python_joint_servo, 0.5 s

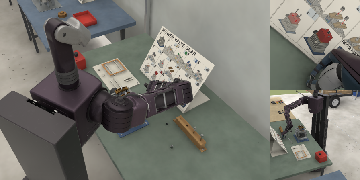R joints 74 25 -120 79 37 -61 116, 562 -145 13, 0 0 -100, 86 -51 0, 3, tips 13 28 105, 13 49 105, 5 37 61, -9 34 54, -18 33 49. Torso joints 735. Base. Camera -376 -467 1080, 62 34 -70, 49 -87 1
arm.servo_j([1.299, 0.437, -2.087, 1.374, 0.650, -1.073, 2.022])
arm.gripper.move(0.003)
arm.move_thumb(0.013, 0.028, 0.105)
arm.move_index(0.013, 0.049, 0.105)
arm.move_middle(0.005, 0.037, 0.061)
arm.move_ring(-0.009, 0.034, 0.054)
arm.move_little(-0.018, 0.033, 0.049)
torso.move(0.735)
base.move(0.000, 0.000, 0.000)

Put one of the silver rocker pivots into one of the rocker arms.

arm.servo_j([1.338, 0.462, -2.072, 1.433, 0.671, -1.110, 2.005])
arm.gripper.move(0.000)
arm.move_thumb(0.013, 0.036, 0.103)
arm.move_index(0.014, 0.043, 0.103)
arm.move_middle(0.005, 0.037, 0.056)
arm.move_ring(-0.008, 0.034, 0.050)
arm.move_little(-0.018, 0.033, 0.046)
